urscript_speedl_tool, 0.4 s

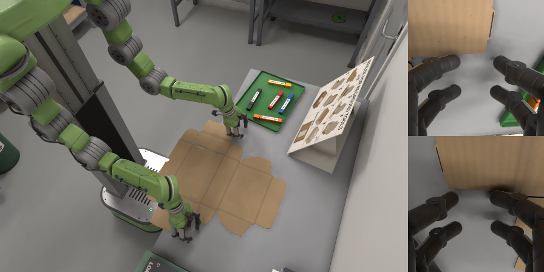R -147 1077 301, 18 95 -26, 47 15 87, 31, tips 18 -25 147, 18 22 146, -18 24 146, -18 -24 146. L 69 1076 743, 31 95 2, 39 -15 91, 33, tips 18 25 146, 18 -24 146, -18 -24 147, -18 24 147. Base. Camera 1900, -7 83 55, 100 9 0

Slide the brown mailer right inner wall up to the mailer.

speedl(in_tool([0.061, 0.013, -0.120, -0.01, -0.07, -0.34]), a=5) # right
rq_move(120) # right
set_thumb([0.000, -0.035, 0.002]) # right
set_index([0.000, 0.038, -0.004]) # right
set_middle([0.000, 0.032, 0.000]) # right
set_ring([0.000, -0.032, 0.000]) # right
speedl(in_tool([-0.049, -0.046, -0.068, 0.07, 0.02, 0.29]), a=5) # left
rq_move(115) # left
set_thumb([0.000, 0.041, 0.002]) # left
set_index([0.000, -0.046, -0.003]) # left
set_middle([0.000, -0.042, 0.000]) # left
set_ring([0.000, 0.042, 0.000]) # left
set_base([0.000, 0.000, 0.000])
